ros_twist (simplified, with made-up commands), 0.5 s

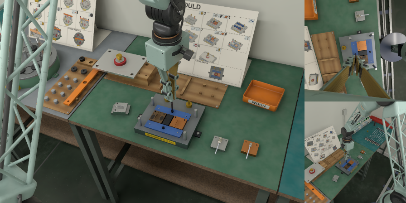R 639 -114 907, 0 1 -100, -96 28 1, 3. Base. Camera -55 -458 1672, 60 36 -72, 44 -90 -9

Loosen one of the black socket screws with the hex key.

twist: {linear: {x: -0.007, y: -0.001, z: 0.000}, angular: {x: -0.01, y: -0.01, z: 1.52}}
gripper: {position: 0.000}
cmd_vel: {linear: {x: 0.000, y: 0.000}, angular: {z: 0.000}}
